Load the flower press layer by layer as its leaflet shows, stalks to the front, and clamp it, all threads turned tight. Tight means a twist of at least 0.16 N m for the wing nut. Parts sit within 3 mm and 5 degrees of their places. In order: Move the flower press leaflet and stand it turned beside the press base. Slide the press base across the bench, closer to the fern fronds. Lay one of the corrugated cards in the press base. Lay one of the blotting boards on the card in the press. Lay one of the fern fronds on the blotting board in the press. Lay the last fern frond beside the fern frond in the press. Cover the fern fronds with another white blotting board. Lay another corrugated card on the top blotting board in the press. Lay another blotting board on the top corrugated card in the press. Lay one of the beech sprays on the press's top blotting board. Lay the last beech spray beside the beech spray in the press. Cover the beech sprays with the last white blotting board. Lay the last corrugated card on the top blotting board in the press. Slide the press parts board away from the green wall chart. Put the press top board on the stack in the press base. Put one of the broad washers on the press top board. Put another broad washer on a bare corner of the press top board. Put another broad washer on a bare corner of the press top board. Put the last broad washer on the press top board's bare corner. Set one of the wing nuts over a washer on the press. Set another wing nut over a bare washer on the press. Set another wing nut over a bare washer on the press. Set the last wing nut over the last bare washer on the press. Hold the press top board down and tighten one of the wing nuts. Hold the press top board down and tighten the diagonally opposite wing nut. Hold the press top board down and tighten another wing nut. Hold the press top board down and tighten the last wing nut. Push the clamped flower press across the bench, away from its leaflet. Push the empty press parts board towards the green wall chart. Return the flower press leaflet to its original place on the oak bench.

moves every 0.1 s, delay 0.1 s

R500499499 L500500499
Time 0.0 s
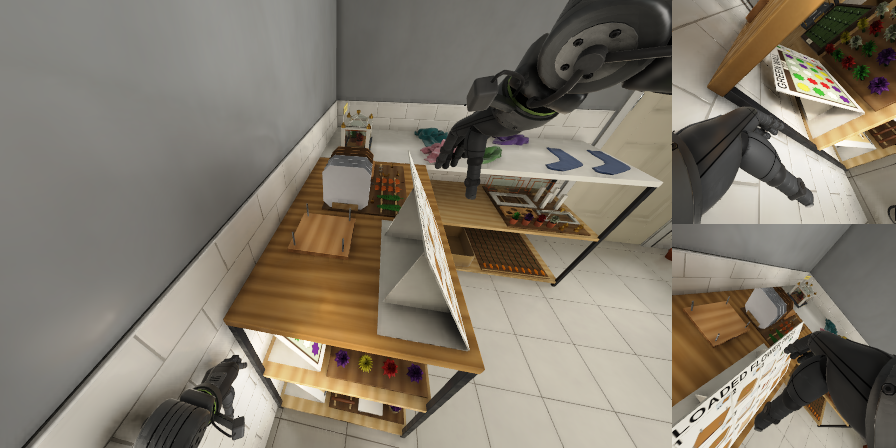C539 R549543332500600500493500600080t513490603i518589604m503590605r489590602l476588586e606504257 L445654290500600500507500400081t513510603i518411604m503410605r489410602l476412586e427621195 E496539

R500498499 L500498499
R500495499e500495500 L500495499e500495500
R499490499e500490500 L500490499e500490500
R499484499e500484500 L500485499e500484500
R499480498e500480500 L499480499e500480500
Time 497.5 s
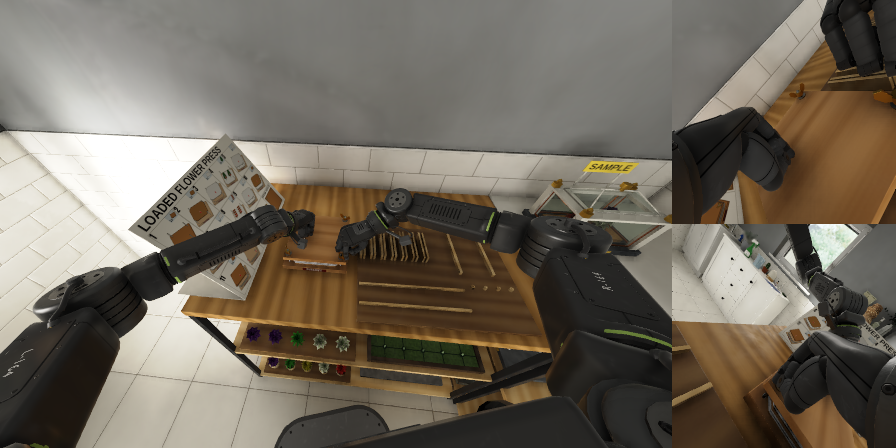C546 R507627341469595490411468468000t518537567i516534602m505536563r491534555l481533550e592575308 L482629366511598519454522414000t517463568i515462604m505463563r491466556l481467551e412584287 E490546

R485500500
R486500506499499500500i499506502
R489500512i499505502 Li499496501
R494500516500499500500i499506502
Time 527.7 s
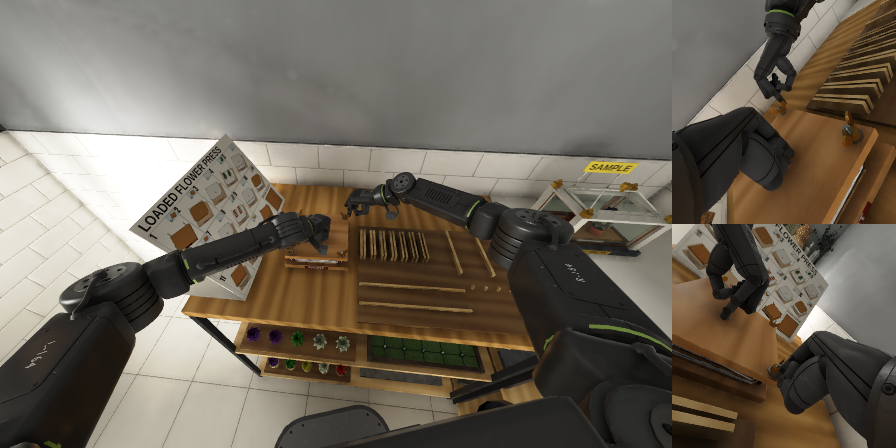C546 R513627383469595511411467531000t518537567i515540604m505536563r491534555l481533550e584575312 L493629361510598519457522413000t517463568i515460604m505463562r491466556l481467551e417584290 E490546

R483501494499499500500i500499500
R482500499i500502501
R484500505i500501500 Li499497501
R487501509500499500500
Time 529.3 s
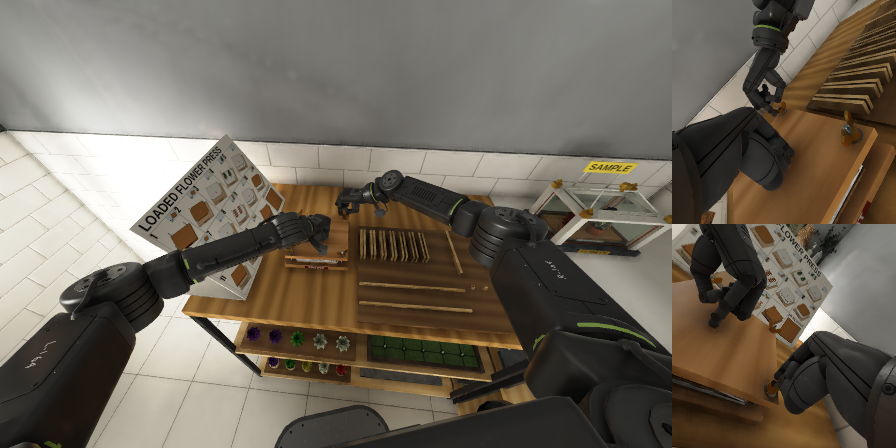C546 R506627387469595510410468530000t518537567i514541605m505536563r491534555l481533550e575576315 L493629362510598519457522413000t517463568i514460605m505463562r491466556l481467551e417584290 E490546

R515501508
R518501505500500500500
R518502500
R516502496i499500500
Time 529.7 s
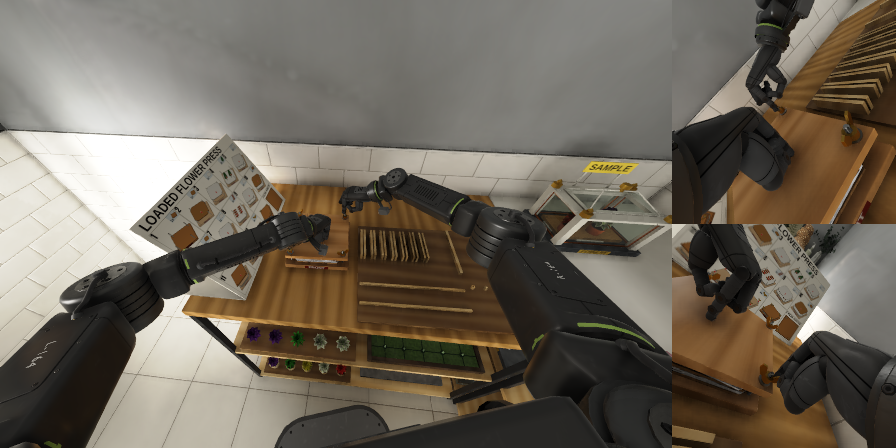C546 R511627388469595510410467530000t518537567i514543605m505536563r491534555l481533550e576577315 L494629361511598519457522413000t517463568i514460605m505463562r491466556l481467551e418584290 E490546

R511502491500499500500i500499500e516496496
R506502488
R499502486
R494502485i501495498
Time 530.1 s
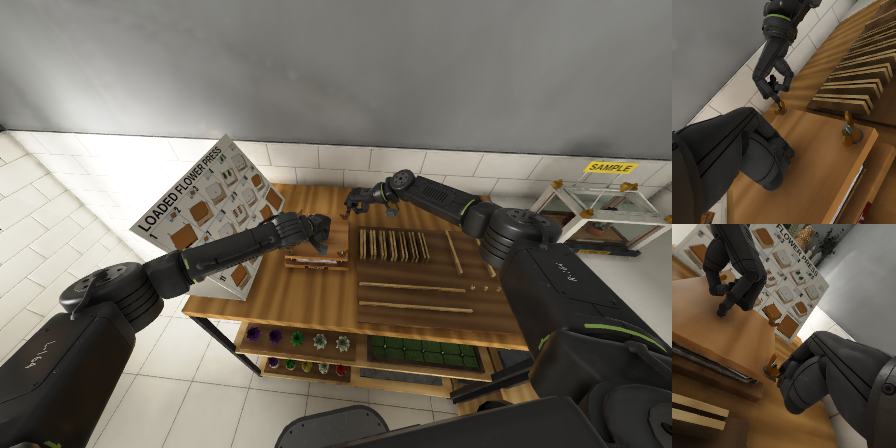C546 R514627385469594510410467529000t518537567i514546606m505536563r491534555l481533550e582575313 L493629361510598519457522413000t517463568i514460604m505463562r491466556l481467551e417584290 E490546

R488501487499499500500i500496499
R484501490
R482501494i500499500
R482501499500499500500i500499500 Li499496501
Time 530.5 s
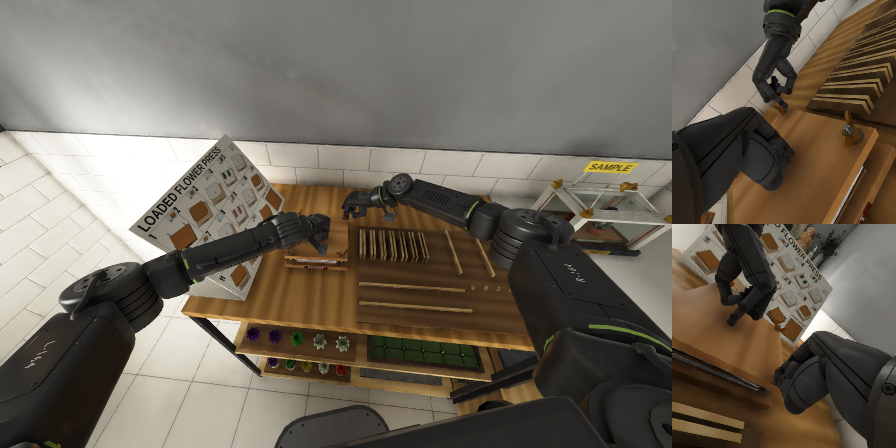C546 R510627381469595510410467529000t518537567i515538604m505536563r491534555l481533550e582575313 L493629361510598519457522413000t517463568i514460604m505463562r491466556l481467551e417584290 E490546

R485501504i500501500
R489501509
R493501513i499503501
R499501515i499505502
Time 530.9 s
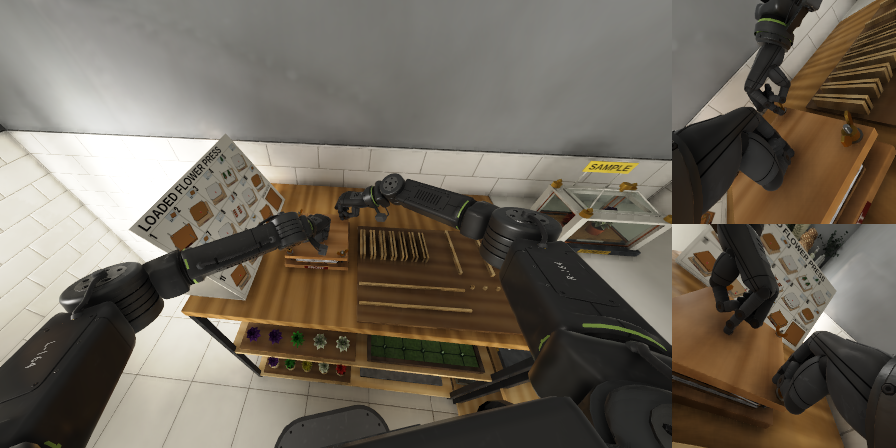C546 R505628383469595510410467528000t518537567i516534602m505536563r491534555l481533550e577576315 L493630362510598519457522413000t517463568i515460604m505463562r491466556l481467551e417584290 E490546

R505501515500499500500i499505502 Li499496500
R510501514i499505502
R515501512i499505502 Li499495501
R517501509 Li499495501
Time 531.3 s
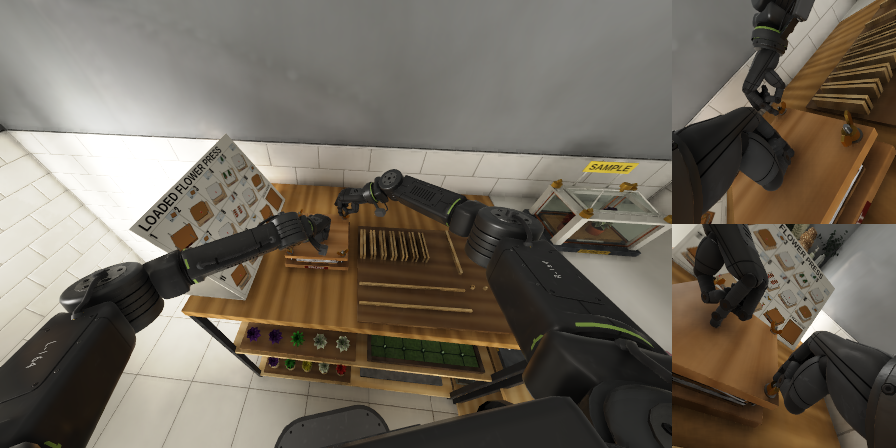C546 R507627387469595509409467527000t518537567i515539604m505536563r491534555l481533550e573577316 L493630362510598519457522413000t517463568i514460604m505463562r491466556l481467551e417584290 E490546

R518502503i499502501
R517502498i500498499 Li499494501
R514502494i500497499
R510502490 Li499493501
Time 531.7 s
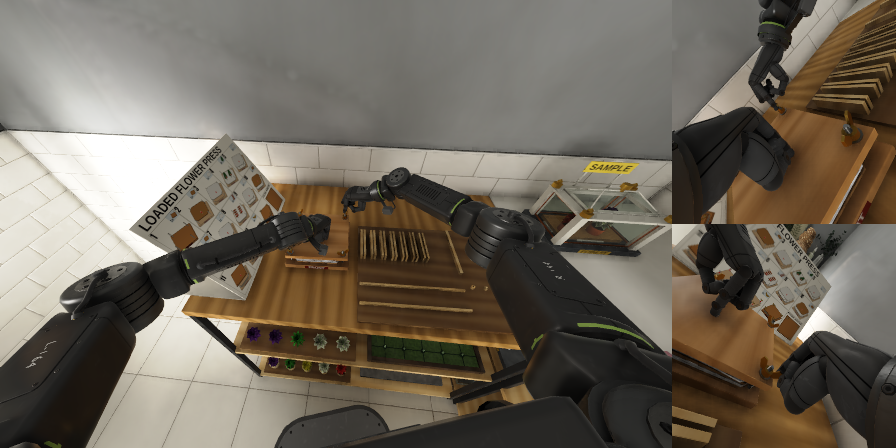C546 R512627388469594510409467527000t518537567i514545606m505536563r491534555l481533550e577577314 L494630361511598519457522413000t517463568i515460604m505463562r491466556l481467551e417584290 E490546

R503502487499499500500 Li499493501
R498501486i500498499e514495496 Li499492501
R492501486i500498499 Li499492502
R488501488500499500500 Li499491502
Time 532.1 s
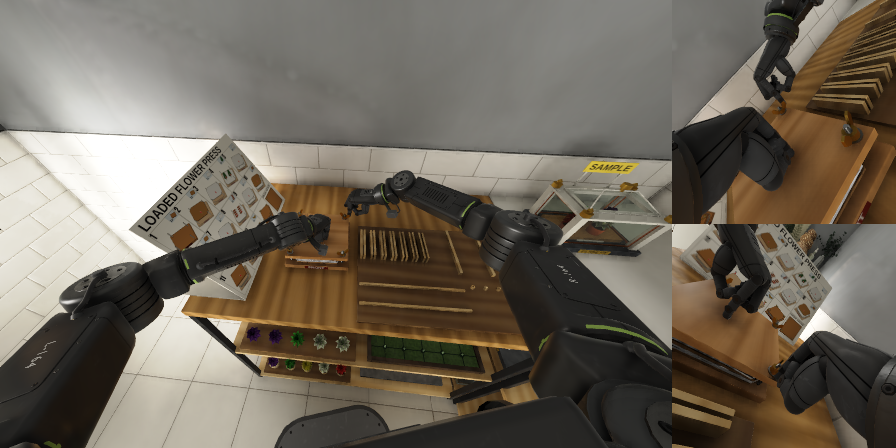C546 R513627384469595509409468527000t518537567i514540605m505536563r491534555l481533550e582575313 L493629361510598519457522413000t517463568i515460604m505463562r491466556l481467551e417584290 E490546

R485502491i500501500
R483501496i500501500 Li499490502
R484501501 Li498490502
R487501505 Li498489502
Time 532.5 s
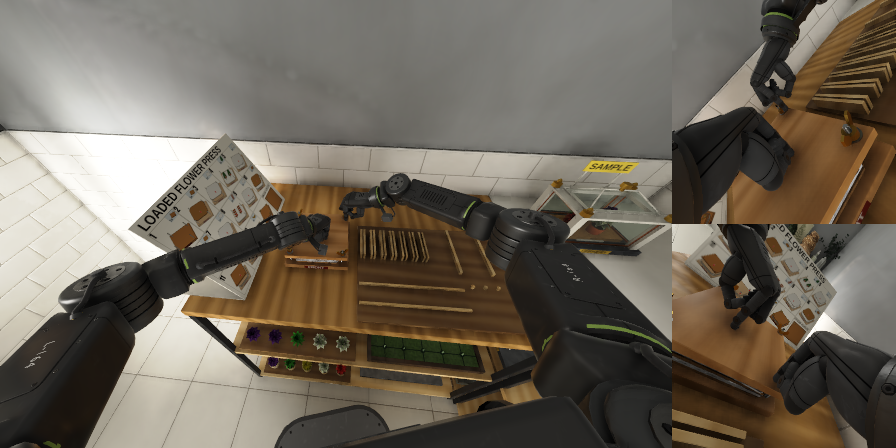C546 R508627381469595509409467526000t518537567i515537603m505536563r491534555l481533550e580575314 L493629361510598519457522413000t517463568i514460605m505463562r491466556l481467551e417584290 E490546

R492501507 Li498489502
R496501508i499504501 Li498488502
R499501507 Li498488502
hold
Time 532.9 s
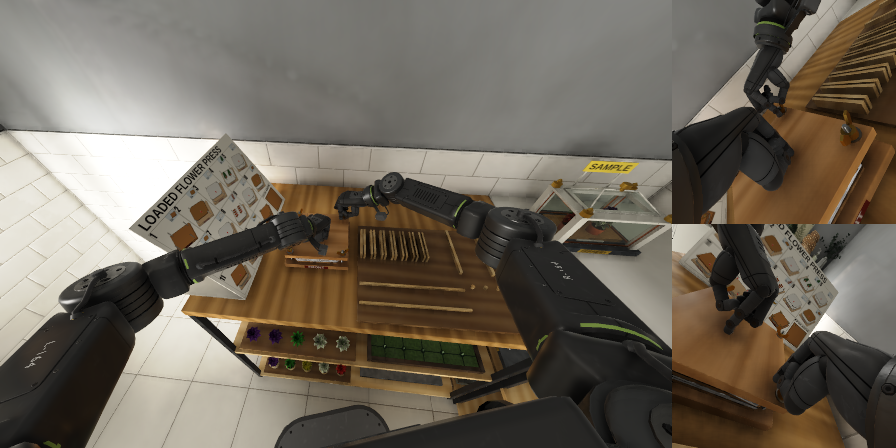C546 R505627383469595509409468526000t518537567i515537603m505536563r491534555l481533550e577576315 L493629361510598519457522413000t517463568i514459605m505463562r491466556l481467551e417584290 E490546

Ri499504501 Li498488502
Ri499505502 Li498488502
hold
Ri499506502
